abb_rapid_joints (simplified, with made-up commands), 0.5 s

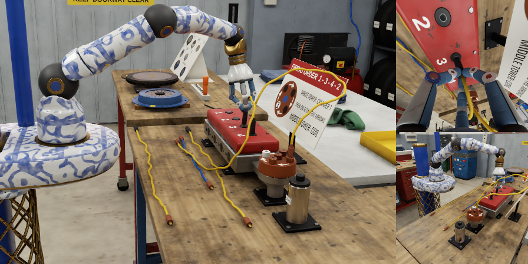R joints 6 55 46 64 -53 75 82, 666 108 1016, 16 -21 -96, 71 -65 26, 5, tips 0 -10 146, 8 5 146, -11 6 146. Torso joints 582. Base. Camera 150 -1378 1437, 22 92 -31, 98 -22 2
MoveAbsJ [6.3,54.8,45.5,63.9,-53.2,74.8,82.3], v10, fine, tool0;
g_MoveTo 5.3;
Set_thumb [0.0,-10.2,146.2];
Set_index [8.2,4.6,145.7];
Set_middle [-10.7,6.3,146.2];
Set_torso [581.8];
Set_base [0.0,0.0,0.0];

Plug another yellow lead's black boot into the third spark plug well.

MoveAbsJ [5.7,55.8,44.6,65.5,-53.7,72.7,84.0], v30, fine, tool0;
g_MoveTo 0.0;
Set_thumb [0.0,-0.1,140.9];
Set_index [-4.6,-2.6,137.5];
Set_middle [4.0,-1.9,137.9];
Set_base [0.1,0.0,0.0];
